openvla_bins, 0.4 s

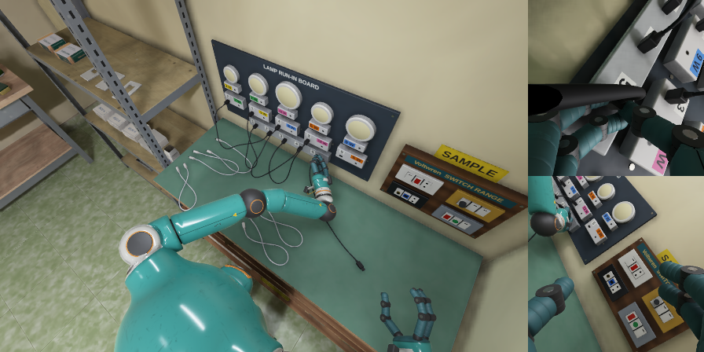R 351 311 683, 1 -87 49, 46 -43 -78, 79, tips 0 -48 146, 12 47 147, -12 48 147. L 220 -70 1088, -3 -85 52, -66 -38 -65, 0, tips 0 10 144, 12 -11 145, -12 4 143. Base. Camera 1024, -7 -55 -83

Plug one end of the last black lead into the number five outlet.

128 128 128 128 128 128 161 128 128 128 128 128 128 128 128 128 126 135 126 128 128 128 0 128 130 129 128 121 133 128 128 129 128 128 128
